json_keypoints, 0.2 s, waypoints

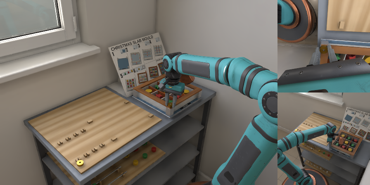R 351 -267 83, 0 0 -100, 99 -12 0, 26. Camera 114 743 753, 32 -80 -51, -93 -38 1
{"arm": {"points": [350.5, -267.0, 202.9, 327.9, -264.3, 82.9, 373.1, -269.5, 82.9]}}

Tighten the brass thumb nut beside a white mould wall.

{"arm": {"points": [350.8, -267.0, 203.1, 337.1, -255.1, 83.2, 364.5, -278.6, 83.1]}}
